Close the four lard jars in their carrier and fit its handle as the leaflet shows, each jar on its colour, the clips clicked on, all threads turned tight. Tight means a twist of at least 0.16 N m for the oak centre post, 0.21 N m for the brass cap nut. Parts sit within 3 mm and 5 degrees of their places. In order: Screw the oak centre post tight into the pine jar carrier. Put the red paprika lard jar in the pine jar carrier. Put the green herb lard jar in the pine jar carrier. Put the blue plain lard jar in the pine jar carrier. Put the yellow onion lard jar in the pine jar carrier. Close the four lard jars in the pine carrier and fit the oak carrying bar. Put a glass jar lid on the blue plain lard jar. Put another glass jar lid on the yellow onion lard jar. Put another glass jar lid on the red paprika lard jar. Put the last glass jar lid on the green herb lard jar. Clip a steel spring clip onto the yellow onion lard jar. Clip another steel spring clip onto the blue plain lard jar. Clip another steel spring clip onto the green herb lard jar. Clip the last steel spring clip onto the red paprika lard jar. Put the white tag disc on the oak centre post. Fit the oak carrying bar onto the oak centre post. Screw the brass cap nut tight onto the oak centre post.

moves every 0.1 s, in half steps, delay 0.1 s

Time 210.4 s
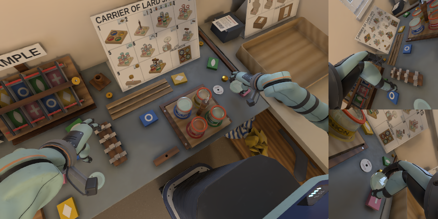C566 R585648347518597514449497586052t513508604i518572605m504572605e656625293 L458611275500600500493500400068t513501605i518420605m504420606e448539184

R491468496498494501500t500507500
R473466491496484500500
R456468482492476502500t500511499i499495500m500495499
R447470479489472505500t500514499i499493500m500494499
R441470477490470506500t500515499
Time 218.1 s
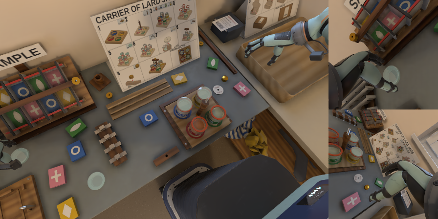C566 R588611351500600500409500541068t513499604i518579606m503580605e664603311 L379653274500600500556500417072t513503605i518418605m504418606e445579216

L499516498
L499516498
L503516498
L503510498
hold
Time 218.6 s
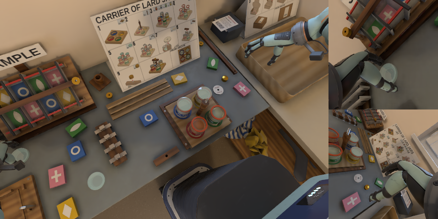C566 R588611352500600500409500541068t513499604i518579606m503580605e664603311 L379659274500600500556500417072t513503605i518418605m504418606e448585220

hold
hold
Lt500495500i500505500m500505500
Lt500489500i500511500m500510500
Lt500489501i499507501m500503500
Lt499500500i499500500m500501500
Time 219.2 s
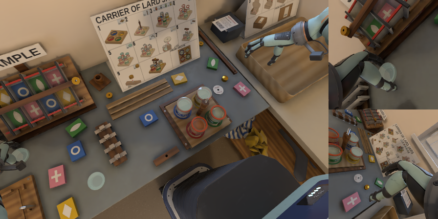C566 R588611351500600500409500541068t513499604i518579606m503580605e664603311 L379659274500600500556500417062t513498605i518424605m504423606e448586221

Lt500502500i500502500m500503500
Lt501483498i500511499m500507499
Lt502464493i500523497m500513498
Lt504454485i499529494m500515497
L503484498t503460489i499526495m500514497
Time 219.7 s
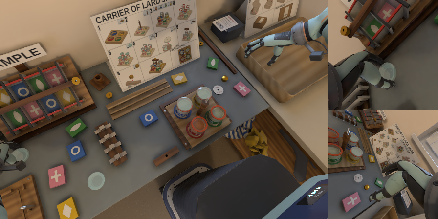C566 R588611352500600500409500541068t513499604i518579606m503580605e664603311 L379659274500600500556500417051t513492605i518428606m504428605e448586221

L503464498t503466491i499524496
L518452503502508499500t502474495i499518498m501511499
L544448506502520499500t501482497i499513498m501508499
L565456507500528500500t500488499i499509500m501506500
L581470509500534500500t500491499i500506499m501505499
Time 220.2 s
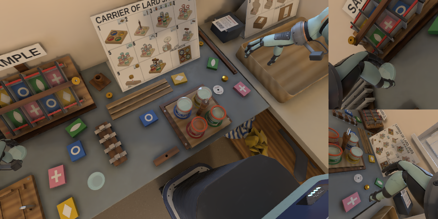C566 R587611351500600500409500541068t513499604i518579606m503580605e664603311 L383651275500600500550500413051t513492605i518429605m503428605e444576212

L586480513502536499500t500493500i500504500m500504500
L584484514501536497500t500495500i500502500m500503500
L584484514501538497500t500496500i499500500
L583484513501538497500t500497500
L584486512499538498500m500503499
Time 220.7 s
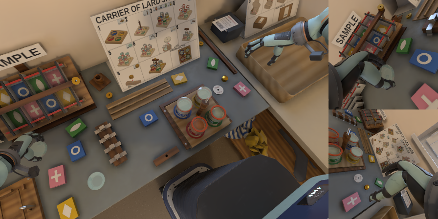C566 R588611352500600500409500541068t513499604i518579606m503580605e664603311 L405646278499600500519500402051t513493605i518430605m503427606e443568201

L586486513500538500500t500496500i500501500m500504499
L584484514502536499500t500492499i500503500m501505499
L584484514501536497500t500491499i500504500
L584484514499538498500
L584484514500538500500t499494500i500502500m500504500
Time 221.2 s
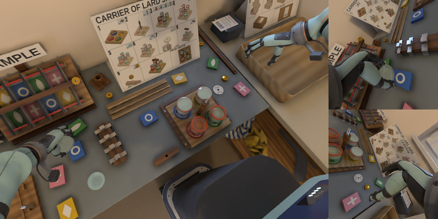C566 R588611351500600500409500541068t513499604i518579606m503580605e664603311 L427643282500600500484500401051t513492604i517430605m504428605e443566198

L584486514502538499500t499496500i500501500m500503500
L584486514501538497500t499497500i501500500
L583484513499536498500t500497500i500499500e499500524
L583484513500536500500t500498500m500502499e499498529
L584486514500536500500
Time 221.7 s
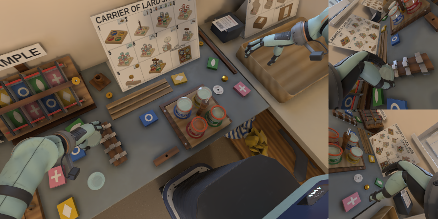C566 R588611351500600500409500541068t513499604i518579606m503580605e664603311 L450640285500600500451500413052t512493604i518430605m504427606e442566201

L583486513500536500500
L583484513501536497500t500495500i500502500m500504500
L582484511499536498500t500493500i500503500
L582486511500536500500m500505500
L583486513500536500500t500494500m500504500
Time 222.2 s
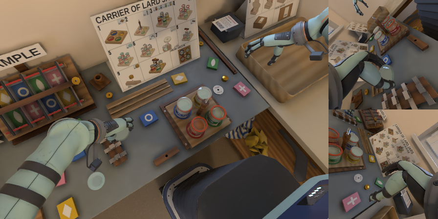C566 R588611352500600500409500541068t513499604i518579606m503580605e664603311 L473637289500600500424500435051t513493604i518430605m504427605e443567209

L583484513499536498500t500496500i500501500
L582486511499536498500t500497500m500503500e511506556
L582486511502536499500e514504562
L580484512502536499500t500498500i500499500
L580486512500536500500
